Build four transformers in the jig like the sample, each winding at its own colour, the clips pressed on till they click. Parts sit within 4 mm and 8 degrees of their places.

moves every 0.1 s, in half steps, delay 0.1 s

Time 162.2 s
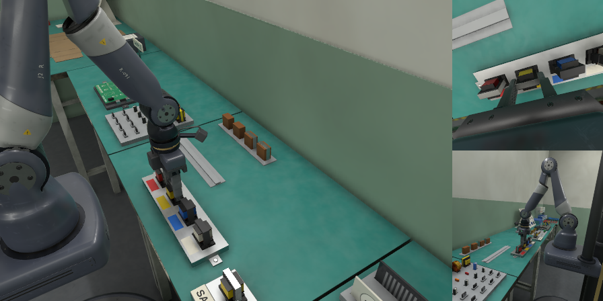C535 R463645411500600500549500413044e435509393

hold
R499500498
R499504498
hold
R499500498502502499510
hold
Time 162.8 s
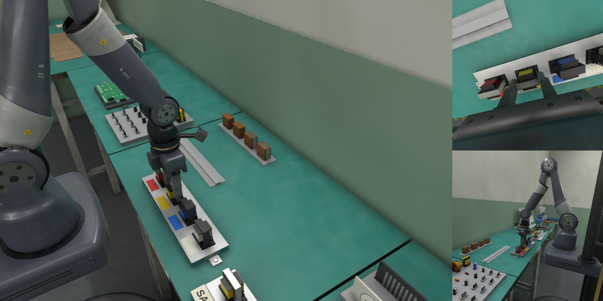C535 R463646411500600500549500413044e435509393

R500500500500500500500
hold
R502498499
R499486498
R499472498
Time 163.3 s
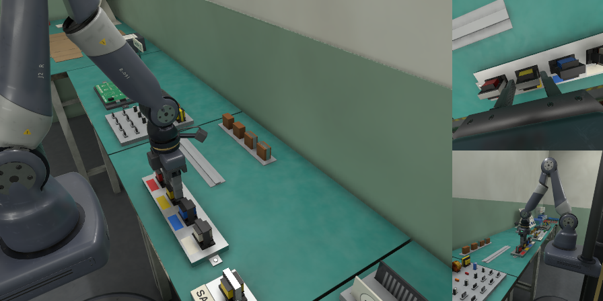C535 R463645411500600500549500413054e434508393

R499456498
R503448503
R519464522
R538488544500500500505
R555502562
